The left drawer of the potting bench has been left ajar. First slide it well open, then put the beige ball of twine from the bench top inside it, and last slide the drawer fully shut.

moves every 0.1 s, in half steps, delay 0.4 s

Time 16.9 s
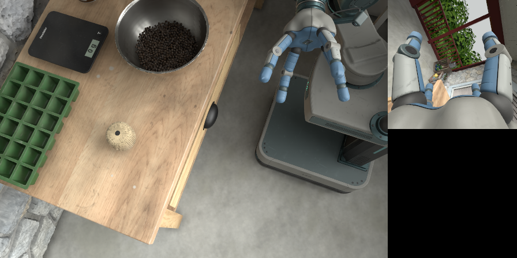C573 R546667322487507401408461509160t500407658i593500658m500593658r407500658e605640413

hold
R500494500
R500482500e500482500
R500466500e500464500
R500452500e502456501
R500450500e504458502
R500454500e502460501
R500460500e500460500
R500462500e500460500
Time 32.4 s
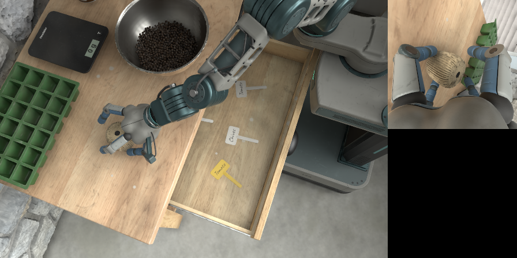C573 R432725313426567490444447563095t500443657i556500657m500557657r442500657e529643352

Ri495500500m500495500
Ri495500500m500495500
Ri496500500m500495500
Ri495500500m500495500
Rm500495500
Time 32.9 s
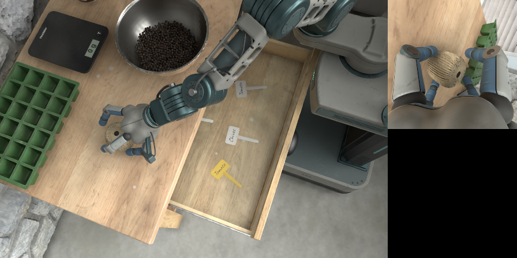C573 R431725313426567490443447563088t500443658i550500657m500551657r442500657e529644352

Ri496500500m500495500
Ri496500500m500495500
Ri496500500m500495500
Ri496500500m500495500
Ri496500500m500499500
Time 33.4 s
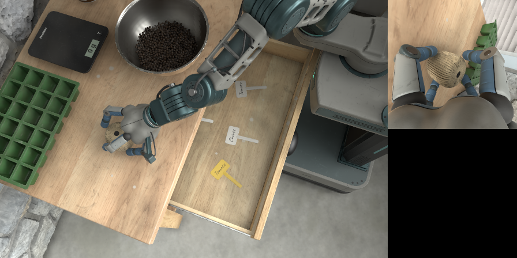C573 R431725313426567490443447563081t500443658i543500657m500544657r442500657e529644352

Ri499500500
Rt500505500i494500499m500493498r508500500
Rt500510499i487500496m500485496r515500499
Rt500514498i481500494m500480493r521500497
R502496501
R504478500501500503500i483500494
R508456502503500504500
R518442500504502506500
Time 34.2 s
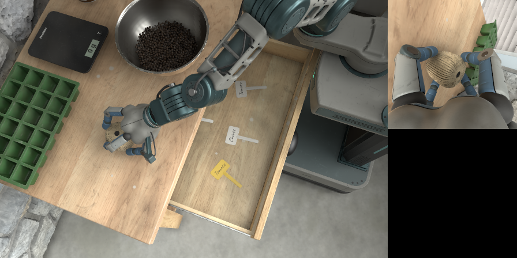C573 R431725313426567490443447563074t500445658i538500657m500538657r444500658e529644352

R533440496505504507500
R562450486505504507500
R586462479505504507500e557474497
R602478478505504507500e561478494
R608492479504506506500e559482489
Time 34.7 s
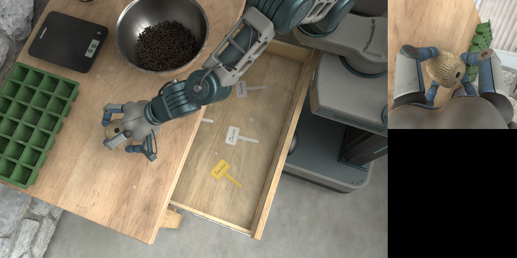C573 R433718313425565491445445563073t500445657i537500657m500537657r445500658e533640354

R608504479503508504500
R609514482501508503500
R608524484500508500500
R606530487499508497500
R602540492499510497500
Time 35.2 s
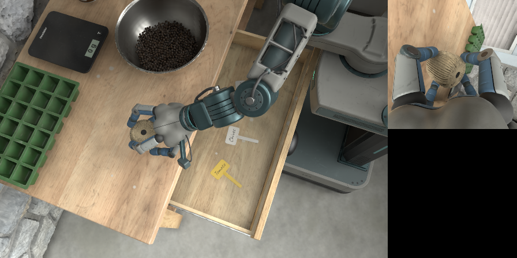C573 R455709308421561496450439562073t500445657i537500657m500537657r445500658e547633353

R597552496497510496500
R586570502496510494500
R571584510496512494500
R552594516496512494500
R537600520495512493500
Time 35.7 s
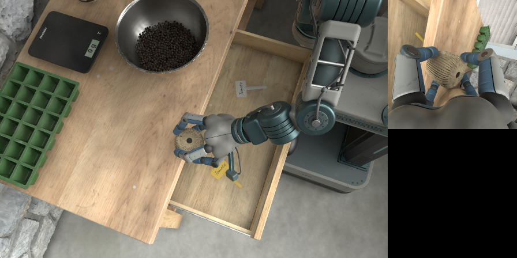C573 R483716304421561501455440566073t500445657i537500657m500537657r445500658e559632347

R524600523495510493500
R517596524496508494500
R511586523498508495500
R506576519499506497500
R503560512498506499500
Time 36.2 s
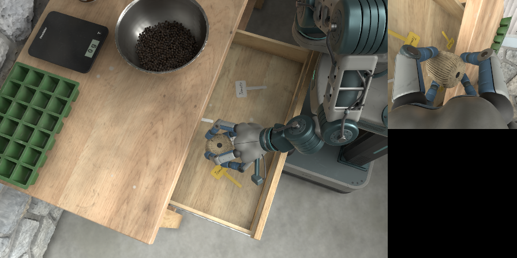C573 R500738307424564506459445573073t500445657i537500657m500537657r445500658e565641336

R502544505500504500500
R501532503501504498500
R500524500501504498500
R500514500
hold
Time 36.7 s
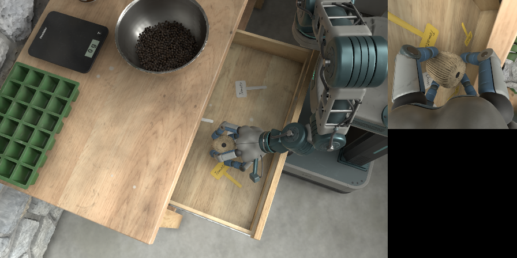C573 R503760312426567510463447577073t500445657i537500657m500537657r445500658e566654326

hold
R500502500500500500500t500509499i488500496m500487496r515500498
R503496499t500503500i496500499m500496499r505500500
R511484496502500501500t500499500i501500500m500501500r499500500
R521468494503502504500t500497500i503500500m500503500r497500500
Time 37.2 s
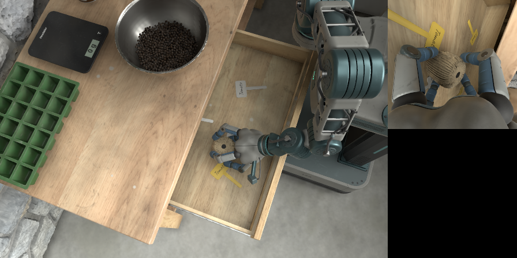C573 R503765313427567512465447577073t500446657i537500657m500537657r445500658e565659323

R534450490504502506500t500495500i505500500m500505500r495500500
R540440486505502507500t500492500i520500500m500520500r492500500
R547432481505502507500t500495500i518500500m500518500r495500500
R554428475505502509500t500505500i496500500m500495500r504500500
R563428466505504509500t500505500i495500500m500495500r504500500
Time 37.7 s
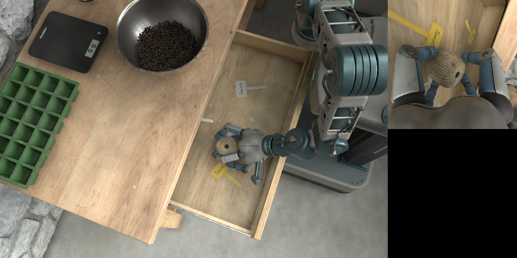C573 R507759311425565514467445577079t500442657i540500657m500540657r441500658e569655324

R570432461505504507500t500505500i495500500r504500500
R580442454505506507500t500505500i495500500m500494500r505500500
R587456453505506504500t500505500m500495500
R593474452504508502500t500505500i495500500m500495500r505500500
R595490455503510499500t500505500i495500500m500495500r505500500
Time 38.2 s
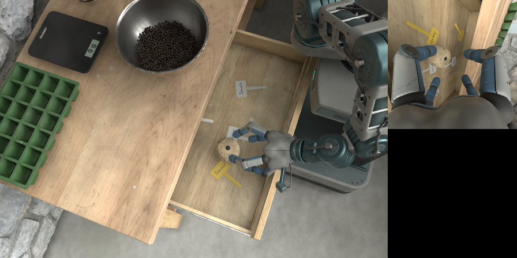C573 R520742305422560517471441575086t500442657i547500657m500547658r440500658e578647326

R594514457502512496500t500505500i495500500m500495500r505500500
R590538461501512494500t500505500i495500500m500495500r505500500
R576564468501514494500t500505500i495500500m500495500r505500500
R560580473501512494500t500505500i495500500m500495500r506500500
R537592483500510496500t500505500i495500500m500495500r506500500
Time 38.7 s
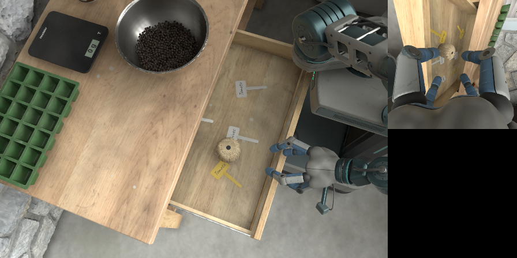C573 R546735292423559525478439576070t500450658i540500657m500540658r447500658e593649317

R514598494499508497500t500505500i495500500m500495500r506500500
R492598503498508499500t500505500i495500500m500495500r506500500
R476592508496506500500t500505500i495500500m500495500r506500500
R466570510t500505500i495500500m500495500r506500500
R463546511497500501500t500505500i495500500m500495500r506500500
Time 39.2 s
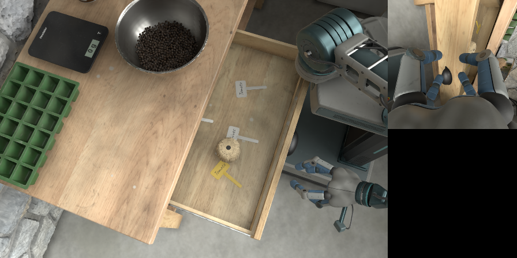C573 R560754286428561533483439577057t500457658i533500657m500533658r454500658e600662306

R459526511t500505500i495500500m500495500r506500500
R450514516499502502500t500505500i495500500m500495500r506500500
R432506525500502504500t500505500i497500501m500495500r506500500
R404504538501504507500t500505500i500500503m500499502r506500500
R381504549503506508500t500505500i505500505m500504505r506500500
